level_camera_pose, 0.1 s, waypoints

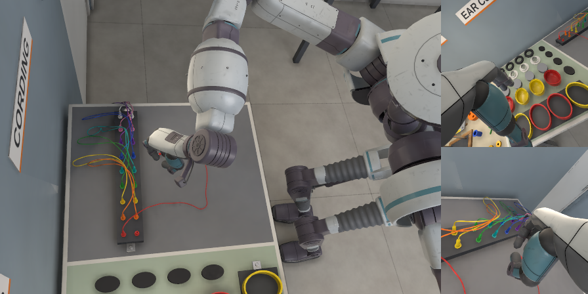R 24 996 459, -4 100 -1, -74 -2 67, 2, tips 24 42 133, 27 75 135, 9 54 93. L 377 814 -39, 0 100 0, 99 0 11, 119, tips 21 14 152, 30 -130 154, 6 -130 154. Base. Camera 1068, 17 87 46, 98 -19 0
R506749365496600499426498567002t500500500i500500500m500500500 L594704240500600500599500511119t500500500i500500500m500500500 B500500500

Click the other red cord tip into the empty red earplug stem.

R509752375480597487444500583002t499500500m500500499
